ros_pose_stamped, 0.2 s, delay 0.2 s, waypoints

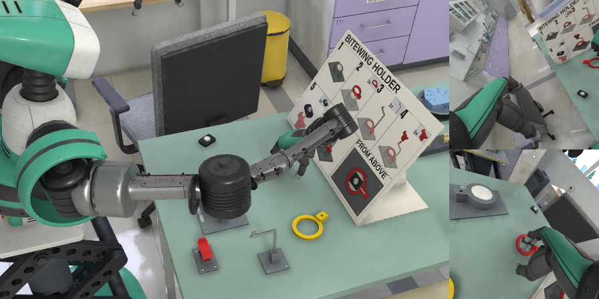R 580 -218 40, 0 0 -100, -43 90 -1, 35, tips 15 22 124, 24 71 125, 6 72 125, -10 40 66, -21 39 60. L 421 187 335, 0 0 -100, -100 0 0, 96, tips 15 12 123, 21 -106 124, 4 -106 125, -13 -107 122, -28 -104 102. Base. Camera -1 -982 955, 35 66 -67, 89 -46 0
right_pose: {position: {x: 0.5797, y: -0.2176, z: 0.0404}, orientation: {x: -0.222, y: 0.975, z: -0.003, w: 0.001}}
right_gripper: {position: 0.0351}
right_thumb: {thumb_x: 0.0147, thumb_y: 0.0216, thumb_z: 0.1240}
right_index: {index_x: 0.0242, index_y: 0.0714, index_z: 0.1251}
right_middle: {middle_x: 0.0060, middle_y: 0.0719, middle_z: 0.1250}
right_ring: {ring_x: -0.0098, ring_y: 0.0401, ring_z: 0.0660}
right_little: {little_x: -0.0213, little_y: 0.0389, little_z: 0.0600}
left_pose: {position: {x: 0.4213, y: 0.1875, z: 0.3347}, orientation: {x: 0.707, y: -0.707, z: 0.000, w: 0.000}}
left_gripper: {position: 0.0960}
left_thumb: {thumb_x: 0.0150, thumb_y: 0.0120, thumb_z: 0.1231}
left_index: {index_x: 0.0211, index_y: -0.1057, index_z: 0.1242}
left_middle: {middle_x: 0.0040, middle_y: -0.1062, middle_z: 0.1253}
left_ring: {ring_x: -0.0126, ring_y: -0.1069, ring_z: 0.1215}
left_little: {little_x: -0.0281, little_y: -0.1044, little_z: 0.1022}
base: {forward: 0.0000, left: 0.0000, turn_left: 0.000}

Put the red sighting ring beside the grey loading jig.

right_pose: {position: {x: 0.5916, y: -0.1841, z: 0.0523}, orientation: {x: -0.260, y: 0.966, z: -0.002, w: 0.002}}
right_gripper: {position: 0.0239}
right_thumb: {thumb_x: 0.0148, thumb_y: 0.0258, thumb_z: 0.1240}
right_index: {index_x: 0.0241, index_y: 0.0679, index_z: 0.1251}
right_middle: {middle_x: 0.0060, middle_y: 0.0684, middle_z: 0.1249}
right_ring: {ring_x: -0.0102, ring_y: 0.0403, ring_z: 0.0661}
right_little: {little_x: -0.0213, little_y: 0.0389, little_z: 0.0590}
left_pose: {position: {x: 0.4212, y: 0.1879, z: 0.3348}, orientation: {x: 0.707, y: -0.707, z: 0.000, w: 0.000}}
base: {forward: -0.0006, left: -0.0002, turn_left: 0.000}
